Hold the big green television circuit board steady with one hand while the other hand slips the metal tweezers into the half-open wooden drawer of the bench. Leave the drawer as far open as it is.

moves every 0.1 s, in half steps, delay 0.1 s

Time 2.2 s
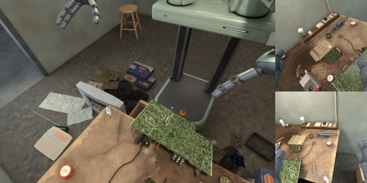C550 R444556379482544412404513526126t500425646i512574647m488574647e478533443 L553570295434553446467543584126t500575645i512426647m488426647e600540351

R500498500 L500498500
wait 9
R500502500 L500502500
R500512500e500514500 L500512500e500514500
R500526500e500528500 L500526500e500528500
R500542500e500544500 L500542500e500544500
R500554500e500554500 L500554500e500554500
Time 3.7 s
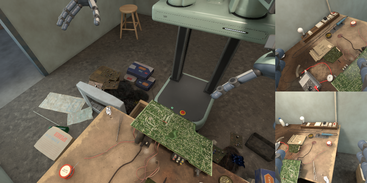C550 R444559379482544412404513526126t500425646i512574647m488574647e478537443 L553573295435553446467543584126t500575645i512426647m488426647e600543351

R500564500e500562500 L500564500e500562500
R500558500e500558500 L500558500e500558500
R500556500e500556500 L500558500e500558500
R500554500e500554500 L502554499e500554500
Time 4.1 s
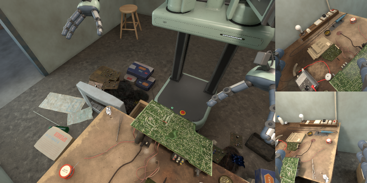C550 R444569379482544412404513526126t500425646i512574647m488574647e478547443 L553583295434553446467543584126t500575645i512426647m488426647e600553352

R500548500e500548500 L502548499e500548500
R500542500e500544500 L500540500e500542500
R502542499e500544500 L500542500e500544500
R502544499e500546500 L500544500e500546500
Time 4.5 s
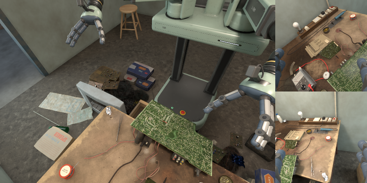C550 R444577379482544412404513526126t500425646i512574647m488574647e478555443 L553591295434553446466543584126t500575645i512426647m488426647e600561352

R500546500e500548500 L500546500e500548500
R500550500e500552500 L500550500e500552500
R500552500e500554500 L500552500e500554500
R500554500e500556500 L500554500e500556500
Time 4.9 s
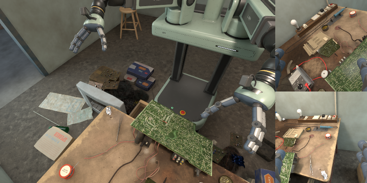C550 R444585379482544412404513526126t500425646i512574647m488574647e478564443 L553599295435553446466543584126t500575645i512426647m488426647e600570352

R500552500e500554500 L500554500e500554500
R500546500e500550500 L500548500e500550500
R500536500e500540500 L500536500e499540498
L500520500
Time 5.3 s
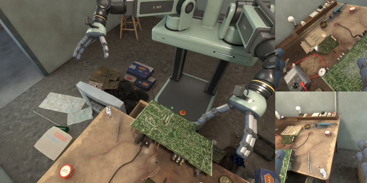C550 R444594379482544412404513526126t500425646i512574647m488574647e478572443 L553608295434553446466543584126t500575645i512426647m488426647e600578352

hold
hold
hold
R504508493503494512500t500509500i500491500m500491500 L501502502500502500500t500491500i500510500m500510500
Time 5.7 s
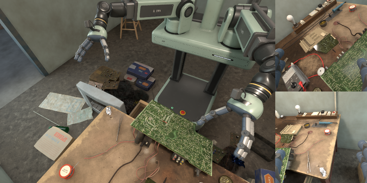C550 R444596379482544412404513526126t500425646i512574647m488574647e478573443 L553609295434553446467543584126t500575645i512426647m488426647e600579352

R510516485505488526500t500512500i500488500m500488500 L499504504500504500500t500488500i500512500m500512500
R517528472510478543500t500511500i500489500m500489500 L498508509499506498500t500489500i500511500m500511500
R521536465512470559500t500509499i500490499m500490499 L496510514499508498500t500491499i500511499m500511499
R526544459517464568500t500507500i500489500m500489500 L494512516499512496500t500493500i500504500m500504500
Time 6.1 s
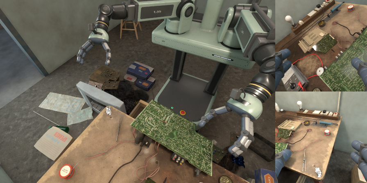C550 R447600376482544412402492515105t500438646i512560647m488560647e479576441 L553611297433554448469543585105t500562646i512440647m488440647e601580352

R528548459519462574500t500506500i500489500m500489500 L493514521501514496500t500494500i500504500m500504500
R527550457521460575500t500506500i500488500m500488500 L494518523501516496500t500500501i500503500m500503500
R527550457524458576500t500507499i500489497m500489497 L493522525501516496500t500493502i500512501m500512501
R527550457526456576500t500507500i500489493m500489493 L491526527499518496500t500499500i500503500m500503500
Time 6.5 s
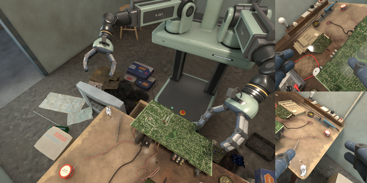C550 R451608369483547413413451491083t500446646i512546646m488546646e483581435 L552614300431555454478544587095t500558647i512446647m488446647e601582352

R527550457527456573500t500508500i500488487m500488487 L490530532499520496500i500501500m500501500
R528550459528454571500t500508498i500488487m500488487 L491534534499524496500t500489499i500507500m500507500
R526552459530454570500t500509494i500489490m500489490 L489538536499524498500t500500499i500498500m500498500
R524550460532452568500t500509491i500491495m500491495 L489542536499524498500
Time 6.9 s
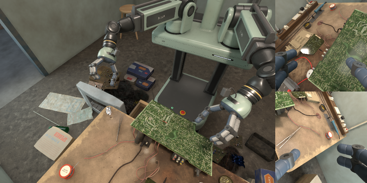C550 R456617362484554417447425462058t500456644i512531632m488531632e486585427 L550619306426556463489545589081t500550646i512451647m488451647e602585353

R525550462534450567500t500511487i500497498m500497498 L488546539499526496500
R523550462534448563500t500511489i500497500m500497500 L488546539499526496500
R523550464536446561500t500509493i500498500m500498500 L488546539499526496500
R521550465537442558500t500507497 L488546537499524498500
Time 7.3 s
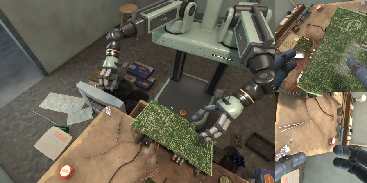C550 R460626355485563424492423437040t500469630i512526631m488526631e487587419 L548627313423558473503546589091t500555646i512447647m488447647e602591353

R520548467539442556500t500497504i500498499m500498499 L486548537498524499500
R518548468540440553500t500502502i500493498m500493498 L486546537498522499500
R518548470541438549500t500502499i500499500m500499500 L487544535498522499500
R515548471542436544500i500501501m500501501 L488538532500520500500
